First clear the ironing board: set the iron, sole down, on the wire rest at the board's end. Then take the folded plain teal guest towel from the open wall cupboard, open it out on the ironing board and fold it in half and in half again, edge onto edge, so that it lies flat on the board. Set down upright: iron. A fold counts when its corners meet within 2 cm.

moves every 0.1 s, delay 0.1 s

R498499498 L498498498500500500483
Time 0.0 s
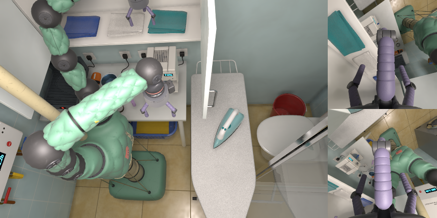C564 R473690342500600500495500400102e403634290 L453683452500600500495500400102e373635419

R499501493502500499500 L501502494499500498500
R499504486504500498500 L506507486496500496500
R500508474508500495500 L513515474493500492500
R500513463511500493500 L519523462490500488500
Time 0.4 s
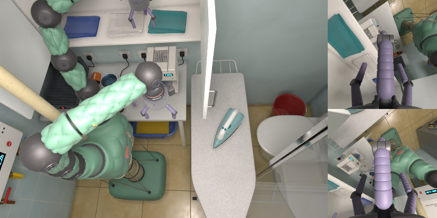C564 R473691339502600504495504400102e400634286 L456686448504600496495496400085e372635419

R501516455514500492500 L523528454488500485500
R501517451516500492500 L525530450486499484500
R502517451516500491500 L526531450485499483500
R502517452515500491500 L527532451485499483500
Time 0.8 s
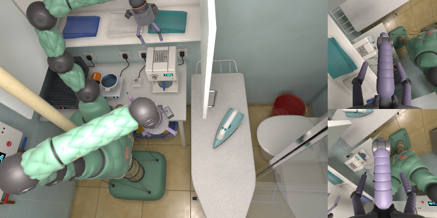C564 R474697324511597521496521402102e390634275 L464695433520596482494483402085e369635417

R502518452515500491500 L527532452485500483500
R502518452515500491500 L527532451485500483500
R502518451515501491500 L527531451485500483500
R502517451515501491500 L527531450485499483500
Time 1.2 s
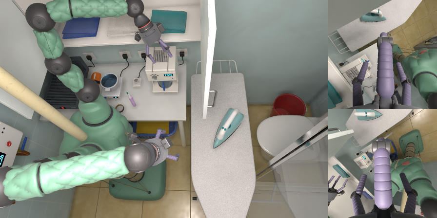C564 R475704307521590539500540408102e379634267 L474708416538586465489467406085e367636417

R501516453514500491500 L526529454486499484500
R501515457513500492500 L523527458487499485500
R501511466510500493500 L518522467490499488500
R501508476507500495500 L512516477493499491500
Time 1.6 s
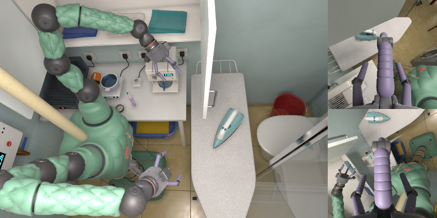C564 R476710290530578554504556417102e375635266 L484718399553570452482454413085e372638418

R499504487504500497500 L506508487496500494500
hold
R498499499
hold
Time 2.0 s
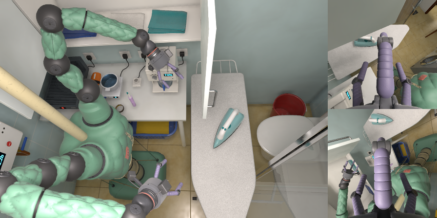C564 R476712285533574558506560420102e376635265 L486722394558564449479451415085e375640418

hold
hold
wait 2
R497498501 L498497500
hold
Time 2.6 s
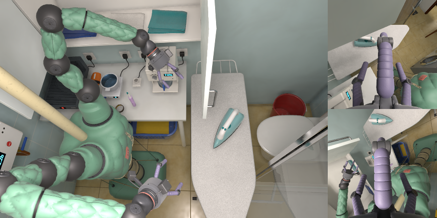C564 R477712285533574558506560420102e376635265 L486722394558564449479451415085e375640418

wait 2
R499498500
hold
L498499501
R498501500 L498501501
R498505500e502506499 L498505500e501506500
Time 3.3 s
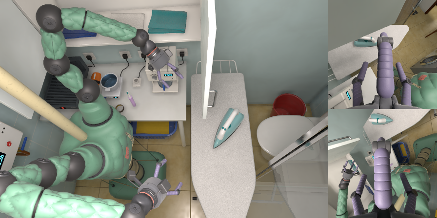C564 R476712285533574558506560420102e376635265 L486722394558564449479451415085e375640418

R498510501e502511499 L499509500e501511501
R499514501e501517500 L499514500e500517500
R499517500e501521500 L499517500e500520500
R499522500e502524500 L498522500e501523500
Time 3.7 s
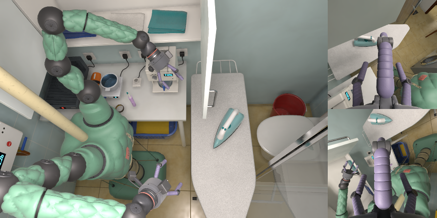C564 R476716286533574558506560420102e376638265 L486725395558564449479451415085e375643418

R498526500e503525499 L498526500e503524501
R498528500e504525499 L498529500e504525501
R499526500e503525499 L499527500e503525501
R500525500e502525499 L500525500e502526500
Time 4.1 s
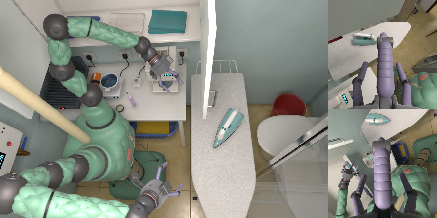C564 R476725286533574558506560420102e376647265 L486735394558564449479451415085e375651418

R498524500e501525500 L499523501e501525500
R498524501e501525500 L498523501e501525500
R498521500e501525500 L498522501e501524500
R498521500e501524500 L498521500e501524500
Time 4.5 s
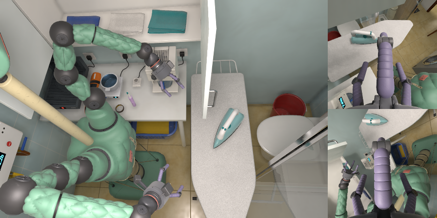C564 R476735285533574558506560420102e376656265 L486744395558564449479451415085e376661418

R499520500e501523500 L499521500e501523500
R499521500e502522499 L499521500e501522501
R499521500e501523499 L499521500e501523501
R499523500e502525499 L499523500e501524501
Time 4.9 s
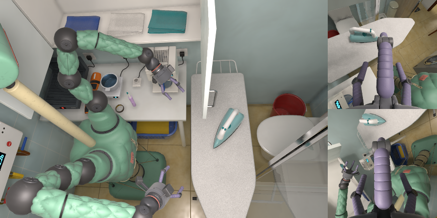C564 R476744285533574558506560420102e376666265 L486753395558564449479451415085e376671418

R499524501e501526500 L499523500e500526500
R498524501e501526500 L499524500e501526500
R498524501e501526500 L498523500e501525500
R498524500e502525500 L498525500e501525500
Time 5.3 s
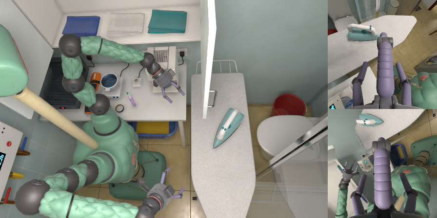C564 R476753286533574558506560420102e376676265 L486762395558564449479451415085e376680418

R499523499e502524500 L499524500e502524500
R499521500e502523500 L499521500e501523500
R499520500e501522500 L499519500e501522501
R499519500e501523500 L499520500e500522501
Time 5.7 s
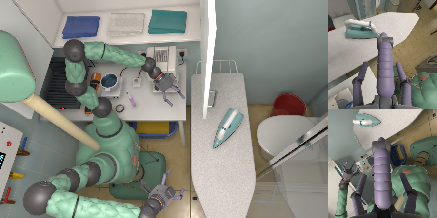C564 R476761286533574558506560420102e376682265 L486770394558564449479451415085e376687418

R499522500e501524499 L499522500e501524501
R499523500e501525500 L499523500e501525500
R498524501e501525500 L499523500e501525500
R498523500e501524500 L498523501e501524500
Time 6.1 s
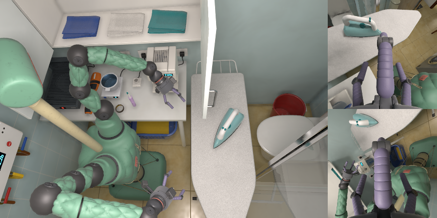C564 R476769285533574558506560420102e376691265 L486778394558564449479451415085e376695418

R498521500e501523500 L498522501e501523500
R499521500e502523499 L499521500e501522500
R499521500e502523499 L499521500e501523501
R499522500e501524499 L499522500e501524501
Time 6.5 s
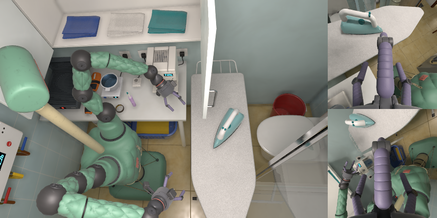C564 R476777286533574558506560420102e376699265 L486787395558564449479451415085e376704418

R499523501e501525500 L499523500e500525500
R499523501e501525500 L499522500e500525500
R499520500e500525500 L499520500e499524500
R499517500e499525500 L499517500e498524500
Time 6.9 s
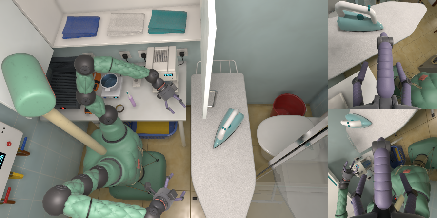C564 R476786286533574558506560420102e376708265 L486796395558564449479451415085e376712418

R499512500e500519500 L499513500e499519500
R499508500e501512500 L499508500e500512500
hold
hold
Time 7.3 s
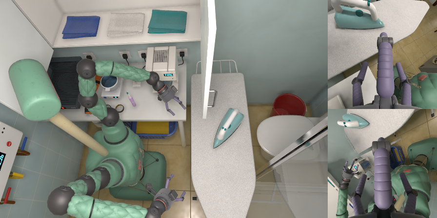C564 R476792286533574558506560420102e376715265 L486801395558564449479451415085e375720418

hold
L509502499
L521504498
L536506497
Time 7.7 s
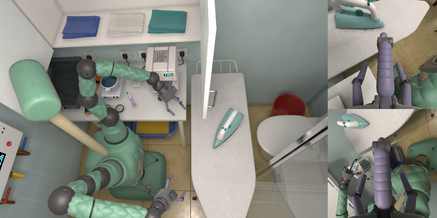C564 R476792285533574558506560420102e376715265 L488802394558564449479451415085e378720419

L547507496
L555508495
L558509494
L559509494
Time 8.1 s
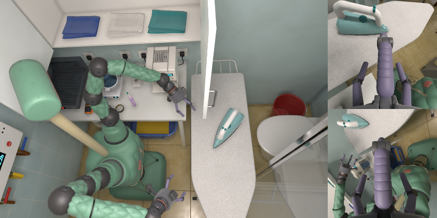C564 R476792286533574558506560420102e376715265 L503805393557564449479451415085e392722421

L559509494
L559509494
L558509494
L555508495
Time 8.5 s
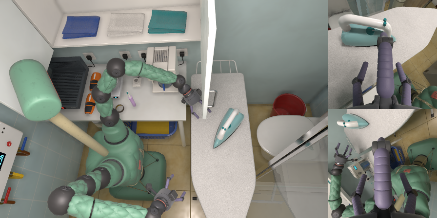C564 R476792286533574558506560420102e376715265 L527809390557564449479451415085e417730422

L549506496
L537504497
L525502498500499499500
L513500499
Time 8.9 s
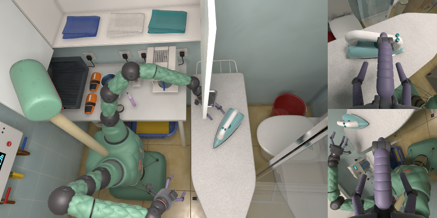C564 R476792286533574558506560420102e375715265 L542812389557564449479451415085e428736421

hold
hold
hold
L505505494
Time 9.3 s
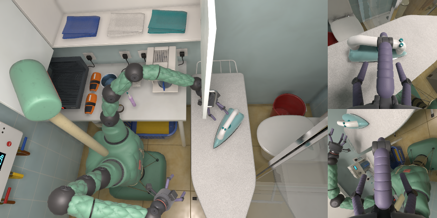C564 R476792286533574558506560420102e375715265 L546812388558564449479451415085e431737421

L512513488
R499499500 L517520483
L519521483
L519520483
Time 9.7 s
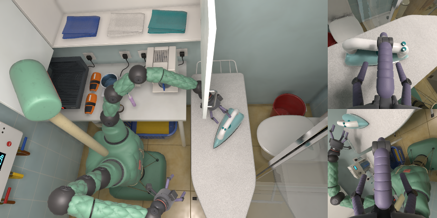C564 R476792286533574558506560420102e375715265 L552819383558564449479451415085e437742418

L518519483
L516517485
L513514488
L508508493
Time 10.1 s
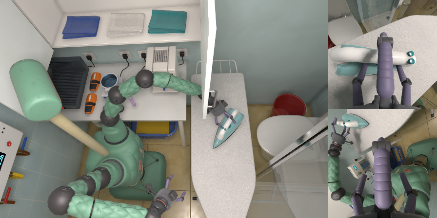C564 R476792285533574558506560420102e375715265 L557825378558564449479451415085e443747416

L503502497
hold
hold
hold
L499499500500500500460
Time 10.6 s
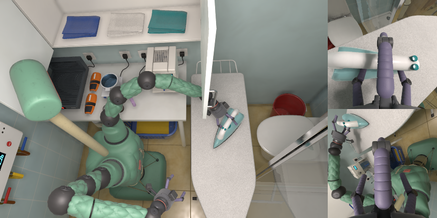C564 R476792285533574558506560420102e375715265 L559827377558564449479451415085e445749415

L499499500500500500460
L499498500500500500460
hold
L499498500500500500460
L500497501500499500460
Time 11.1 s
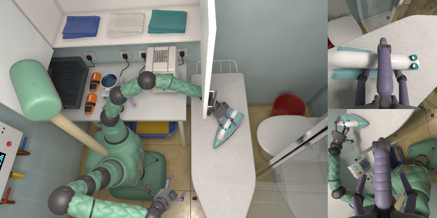C564 R476792286533574558506560420102e375715265 L559827377558564449479452415047e445749415

L500497500499500500490
L498497501499499501460
L497498501498499501460
L497498501498499501460
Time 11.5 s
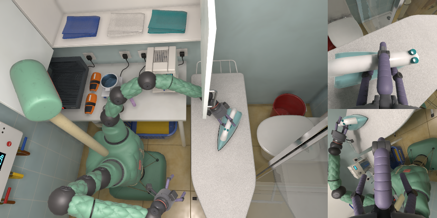C564 R476792285533574558506560420102e375715265 L559827377558564450478453415042e445749414

L497498501498499501490
L497498501498499501490
L497498501499499501490
hold
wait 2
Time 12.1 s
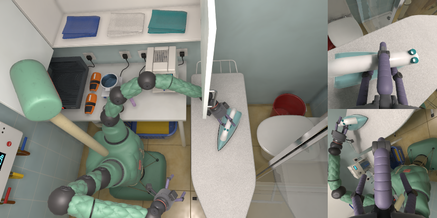C564 R476792285533574558506560420102e375715265 L559827377558564450479452415041e445749415

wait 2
L500486504
L501475510
L501469520
L501469529499498499500
L498476530500492499500
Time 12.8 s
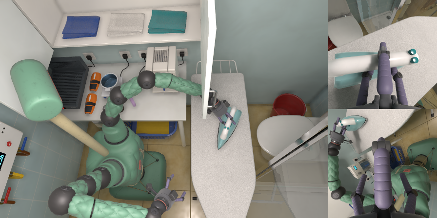C564 R476792286533574558506560420102e375715265 L560823379557565449480451415041e444747415

L497485527500485499500
L496490532500480499500
L494495539500478499500
L494495548500478500500
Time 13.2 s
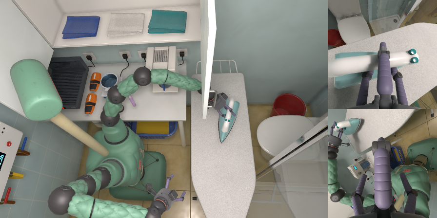C564 R476792286533574558506560420102e375715265 L559818390565564459493452413041e439743418

L494494551500478500500
L493495551499478500500
L493496549499478500500
L494495540500482500500
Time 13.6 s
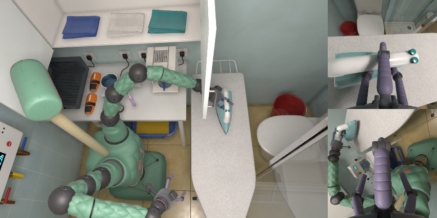C564 R476792286533574558506560420102e375715265 L558819410574564481521452415041e433739422

L495494532500486499500
L496494524500489499500
L496494522499490499500
L496493525500489500500
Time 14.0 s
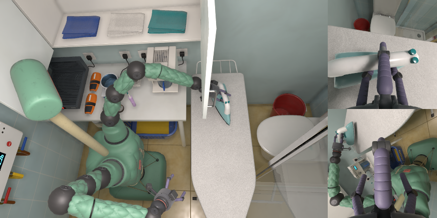C564 R476792286533574558506560420102e375715265 L556819421576564494534452420041e432738424

L495494531500486500500
L494495536500483500500
L493495541500481499500
L492494545499479499500
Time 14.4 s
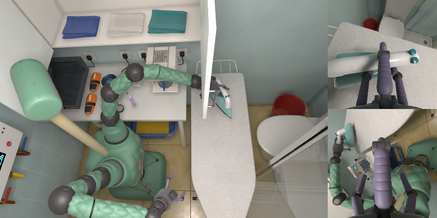C564 R476792286533574558506560420102e375715265 L556819432576565507547452426041e429742423

L492494548499478499500
L491494550500477499500
L491495550500477500500e507516501
L491495549500478500500e510514503
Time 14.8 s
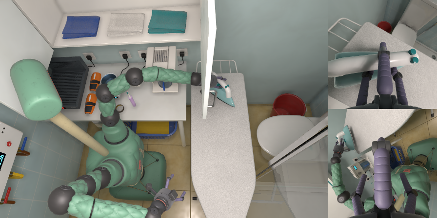C564 R476792286533574558506560420102e375715265 L554819449572564527565451441041e428750421

L492495549499478500500e514514505
L491495549500478499500e514515505
L491494549500478499500
L491494548500478499500
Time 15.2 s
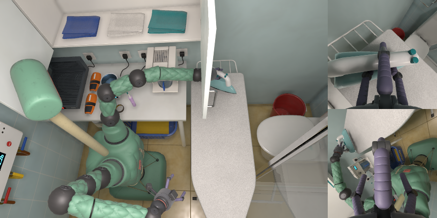C564 R476792286533574558506560420102e375715265 L551819467561564546579452462041e431755423

L491494548500478500500
L491494548500477500500
L491494545500478500500
L491494541500478499500
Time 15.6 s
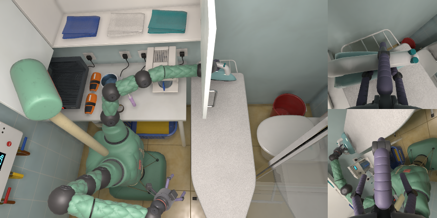C564 R476792286533574558506560420102e375715265 L548820487544564563587452489041e440764426

L492496533500483499500
L495497525500488499500
L496501520500493499500
L497505518
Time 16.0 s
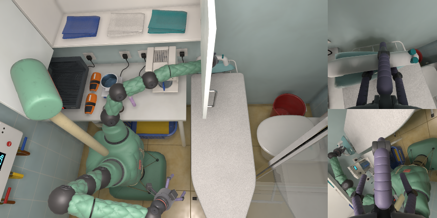C564 R476792286533574558506560420102e375715265 L547820499531564570587451505041e445769427

L497511516500499500500
L499512513
L498506508
L498500502
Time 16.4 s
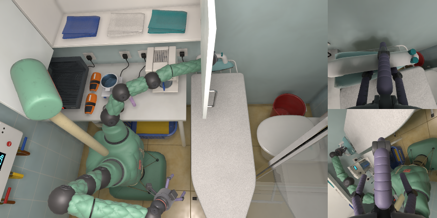C564 R476792286533574558506560420102e375715265 L547825505529564571587451508041e447774430

hold
hold
hold
hold
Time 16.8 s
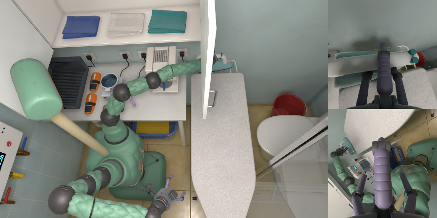C564 R476792286533574558506560420102e375715265 L546827506529564571587452508041e448775431

hold
L498493497
L498492497
hold
hold
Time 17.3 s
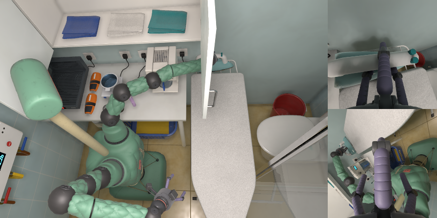C564 R476792286533574558506560420102e375715265 L546826506529564571587452508041e448775430

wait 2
L499495498
L501496497
L503497497
L504498497
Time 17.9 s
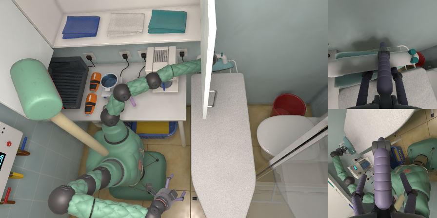C564 R476792286533574558506560420102e375715265 L547827506529564571587452508041e448776430

L503499498
L502500498
L500500498
L499501497
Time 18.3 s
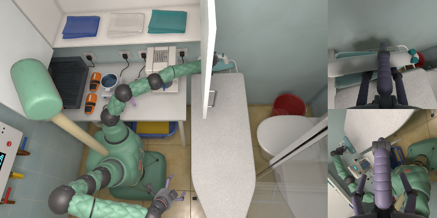C564 R476792286533574558506560420102e375715265 L549828506529564571587451508041e450778430

L498501498
L498500498
L498501498
L498501498
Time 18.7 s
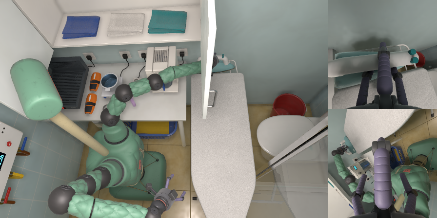C564 R476792286533574558506560420102e375715265 L549831506529564571587452508041e450779430

L498501498
L498503498
L498495498500500500500
L498495498500500499500
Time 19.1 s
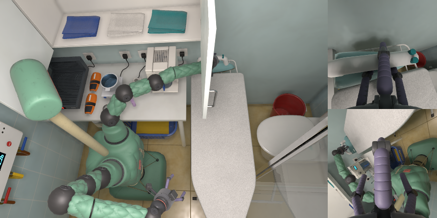C564 R476792286533574558506560420102e375715265 L549831506529564571587452508041e451780430

hold
hold
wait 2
L498495498500500499538
L499497499
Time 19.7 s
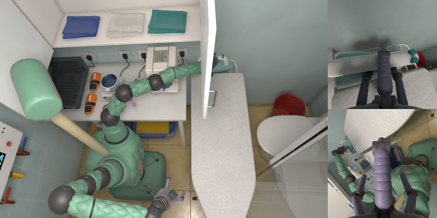C564 R476792286533574558506560420102e375715265 L549831506529564571587452508041e450780430

hold
hold
hold
hold
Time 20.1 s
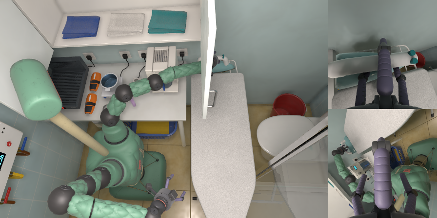C564 R476792286533574558506560420102e375715265 L549830506530563572587451508069e450780430

L498503498
hold
hold
hold
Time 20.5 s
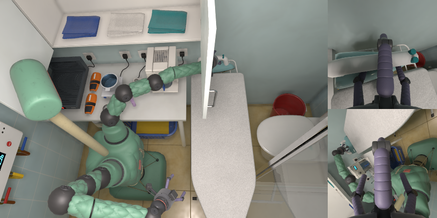C564 R476792286533574558506560420102e375715265 L549831506529564571587451508079e450780430

L499498499
hold
L497493492
L493486482
L488477469
L484471458
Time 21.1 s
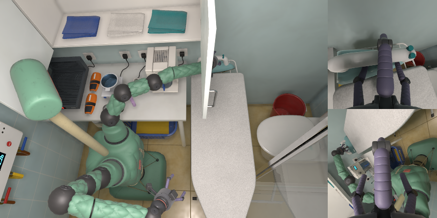C564 R476792286533574558506560420102e375715265 L548829502530564571587451508079e449778429

L481474456501502502500
L481482461503504505500
L480490463505507510500
L477495460506509514500
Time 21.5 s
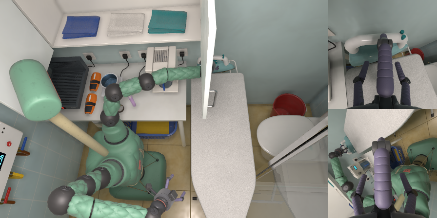C564 R476792286533574558506560420102e375715265 L542821488530563572589454503079e441766423

L473496454507511516500
L470496450508511517500
L469495449509512517500
L469495449509512517500
